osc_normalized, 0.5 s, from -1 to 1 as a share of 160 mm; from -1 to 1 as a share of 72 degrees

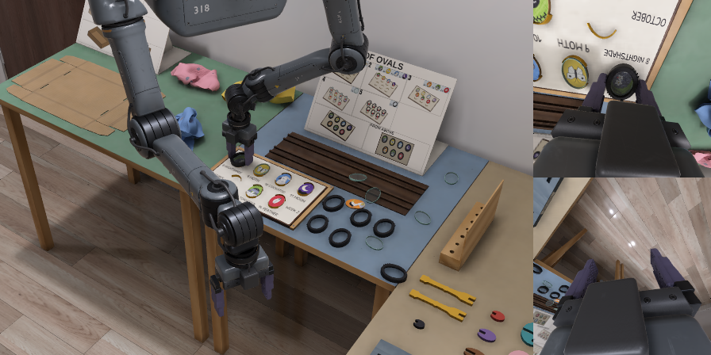R 537 -183 247, 0 0 -100, 0 -100 0, 94. L -159 111 32, 0 1 -100, -86 -51 0, 53. Base. Camera 1437 -554 1361, -70 33 -63, 43 90 0

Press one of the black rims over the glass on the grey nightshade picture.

[0.000, 0.000, 0.000, 0.000, 0.000, 0.000, -1.00, -0.003, 0.003, -0.060, 0.000, 0.000, 0.000, 0.11, 0.000, 0.000, 0.000]
